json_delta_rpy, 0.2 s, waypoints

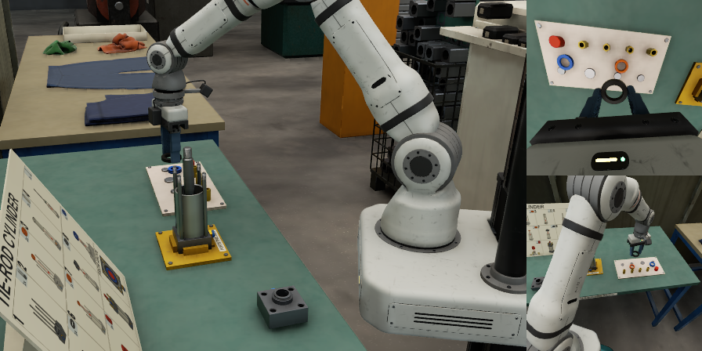R 608 -165 102, 1 1 -100, -60 80 0, 45. Base. Camera 229 1040 573, 12 -91 -39, -99 -14 1

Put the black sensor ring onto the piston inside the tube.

{"arm": {"position": {"x": -18.8, "y": 41.4, "z": 34.2}, "rotation": {"roll": 0.2, "pitch": 0.6, "yaw": -2.0}, "grip": 0.35}}
